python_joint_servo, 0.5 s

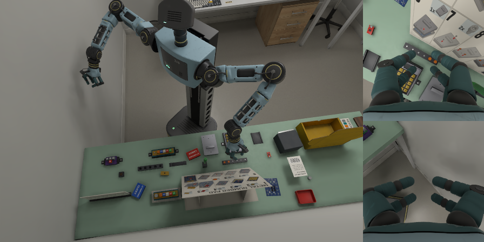R joints 26 102 -40 116 84 -39 106, 482 -420 1041, 57 9 -82, 16 -99 1, 28, tips 19 -22 109, 19 22 109, -19 22 109, -19 -22 109. L joints 51 130 -90 136 -123 53 13, 205 541 963, 8 36 -93, 98 -21 0, 28, tips 19 22 131, 19 -22 131, -19 -23 131, -19 22 131. Torso joints 776. Base. Camera 617 592 2055, -29 -35 -89, -68 73 -6
right.servo_j([0.448, 1.783, -0.699, 2.033, 1.469, -0.675, 1.842])
right.gripper.move(0.028)
right.move_thumb(0.019, -0.022, 0.109)
right.move_index(0.019, 0.022, 0.109)
right.move_middle(-0.019, 0.022, 0.109)
right.move_ring(-0.019, -0.022, 0.109)
left.servo_j([0.890, 2.263, -1.576, 2.373, -2.149, 0.923, 0.233])
left.gripper.move(0.028)
left.move_thumb(0.019, 0.022, 0.131)
left.move_index(0.019, -0.022, 0.131)
left.move_middle(-0.019, -0.023, 0.131)
left.move_ring(-0.019, 0.022, 0.131)
torso.move(0.776)
base.move(0.000, 0.000, 0.000)

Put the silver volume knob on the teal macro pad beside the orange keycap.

right.servo_j([0.450, 1.793, -0.694, 2.059, 1.449, -0.680, 1.873])
right.move_index(0.019, 0.023, 0.109)
left.servo_j([0.889, 2.265, -1.587, 2.355, -2.144, 0.900, 0.218])
left.move_middle(-0.019, -0.022, 0.131)
base.move(-0.018, 0.042, 0.068)
